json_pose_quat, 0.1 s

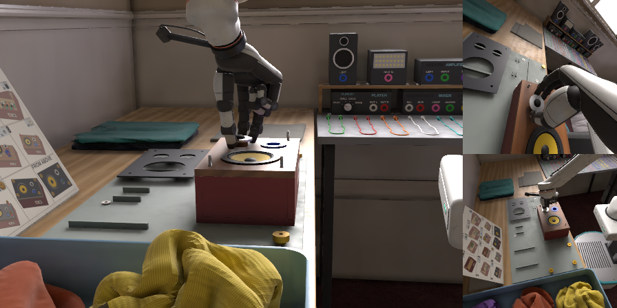R 568 -60 127, 0 -1 -100, -20 -98 1, 43, tips 22 33 176, 34 98 178, 9 97 178, -15 61 79, -32 60 72. Base. Camera 257 999 347, 29 -93 -23, -96 -29 -2
{"arm": {"position": [0.568, -0.060, 0.127], "rotation": [0.004, 0.995, -0.100, 0.002], "gripper": 0.043, "thumb": [0.022, 0.033, 0.176], "index": [0.034, 0.098, 0.178], "middle": [0.009, 0.097, 0.178], "ring": [-0.015, 0.061, 0.079], "little": [-0.032, 0.060, 0.072]}, "base": [0.000, 0.000, 0.000]}

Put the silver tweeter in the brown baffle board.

{"arm": {"rotation": [0.006, 0.995, -0.101, 0.001], "gripper": 0.028, "thumb": [0.023, 0.050, 0.172], "index": [0.032, 0.088, 0.176], "middle": [0.009, 0.089, 0.175], "little": [-0.031, 0.059, 0.072]}}
